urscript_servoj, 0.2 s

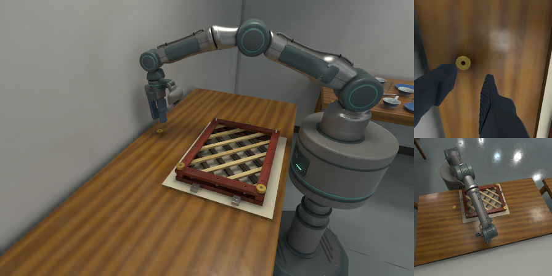R joints 11 62 48 3 74 -60, 745 -128 88, -7 7 -100, -73 67 10, 37. Torso joints 202. Base. Camera 585 742 576, -3 -83 -56, -100 3 2
servoj([0.1949, 1.0843, 0.8444, 0.0521, 1.2927, -1.0387])
rq_move(151)
set_torso([0.202])
set_base([0.000, 0.000, 0.0000])

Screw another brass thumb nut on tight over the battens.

servoj([0.2095, 1.1604, 0.7689, 0.0326, 1.3018, -1.2477])
set_base([0.000, 0.000, 0.0002])
